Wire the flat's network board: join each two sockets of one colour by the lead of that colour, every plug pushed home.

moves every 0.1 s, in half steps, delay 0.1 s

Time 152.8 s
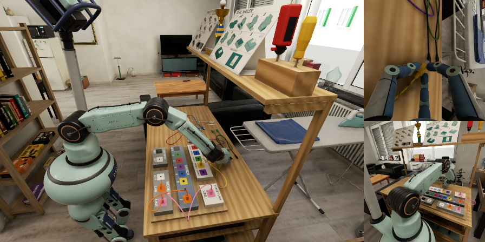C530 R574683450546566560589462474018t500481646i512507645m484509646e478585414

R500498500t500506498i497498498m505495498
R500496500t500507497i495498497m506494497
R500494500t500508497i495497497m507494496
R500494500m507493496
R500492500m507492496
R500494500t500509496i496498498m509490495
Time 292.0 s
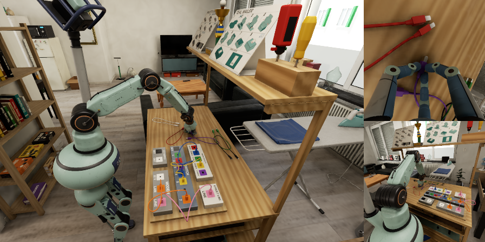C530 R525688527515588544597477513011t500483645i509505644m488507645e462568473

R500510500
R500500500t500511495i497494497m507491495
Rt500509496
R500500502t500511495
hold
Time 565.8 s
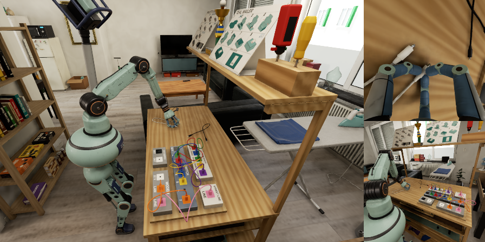C530 R493691555549584476499473404009t500486632i509505630m490507632e436562536

R500480500t500504498i499500501m504496497
R500476500i500500502
R500480498
R500488498m504495497
R500492500
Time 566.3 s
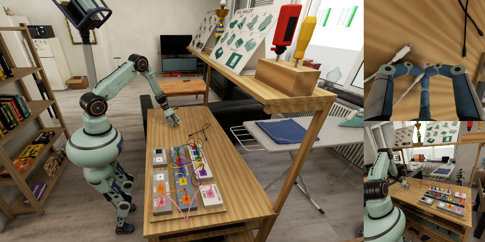C530 R493686554549584476499473404009t500486632i509505631m490508632e435558534

R500496502
hold
R500500500m503494496
hold
hold
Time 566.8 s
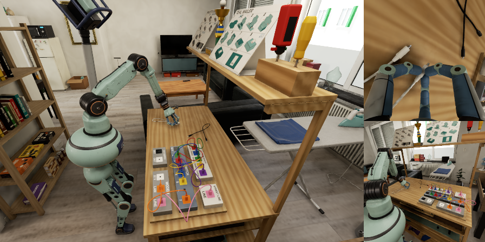C530 R493686555549584476499473404008t500486632i509505631m490507632e434558534

R499482494t500505496i499499499m504493495
R497460486501502498500t500508495i495497497m508491492
R495440479505504497500t500510493i493496495m510490490
R493426471507508494500m510489490
R491416463516522490500i496498498
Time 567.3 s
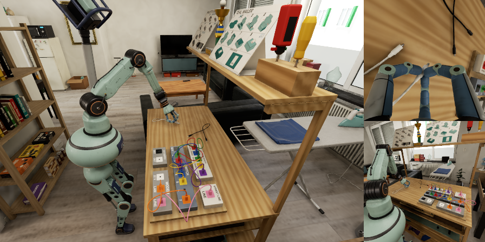C530 R493674550551583477496476403006t500486632i506503628m490507632e430548528

R490412457527538485500i499499501
R490418455531548485500t500512491i499499501m512487487
R491424453533550484500t500513490i497498500m513486485
R491434453533552484500t500515488i496498499m514485483
R491442451533552484500i496498500
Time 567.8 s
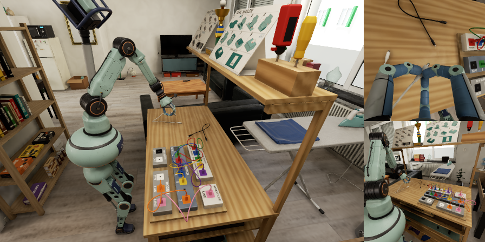C530 R490652538554582480454508411005t500486633i505502627m490507632e420530512

R491450451533552484500
R490456449533550484500i497499501
R488462447531552485500
R487466445532554486500t500515487i498499502m515484482
R489474445532554486500
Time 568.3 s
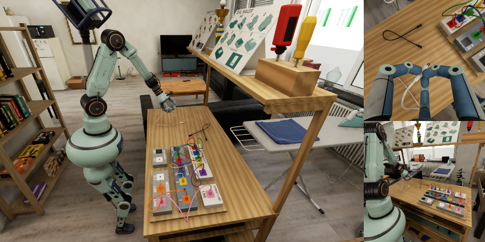C530 R487639523555581479421542455005t500486633i505502628m490507632e411522500

R489480445532552486500i499500503
R489484445530554487500
R489488443530554487500m515483481
R489494443528554487500i500500504
R489498443528554487500
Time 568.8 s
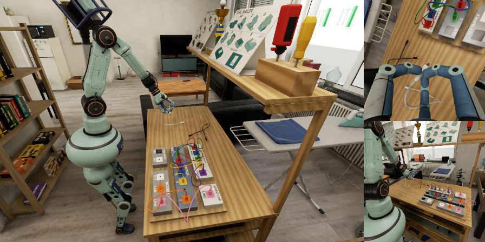C530 R484636509554581475418557506005t500486633i505502628m490507633e405518492

R489500443528556487500
R489500445527556485500i501501504m515482479
R489500443527556485500
R489500443525556486500
R487500445523556484500t499515486m514483480
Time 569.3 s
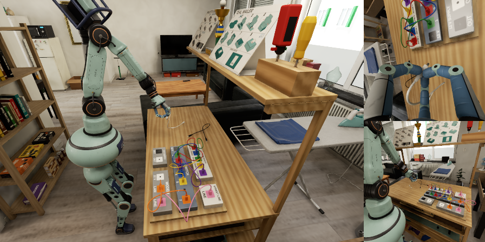C530 R481636491549581469447557563005t500486633i505502628m490507633e402516487

R489500445525556484500t499514487m513484483
R489500443525556482500t499515486m515483481
R489500443523556482500t499514488m513484483
R489500443523556482500t499511491i499500500m510487487
R489500443520556481500t500511494i489494490m513491490
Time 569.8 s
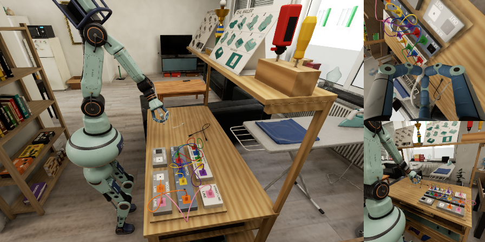C530 R478636477545581463492545589008t500486632i509505633m490507632e400515483

R488500441520556481500
R488500441520556481500
R487502437518558479500
R487508437516558480500i496498499
R490524439517558484500
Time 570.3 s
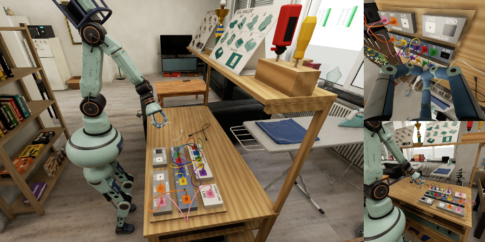C530 R475637460538581456547524585000t500488632i500500624m494510632e400515481

R491544443516558488500
R493570454513554495500
R496588466509546502500
R499594478504530509500t500512492i496498499m511487488
R499586488501512514500t500513491i495497498m513486487
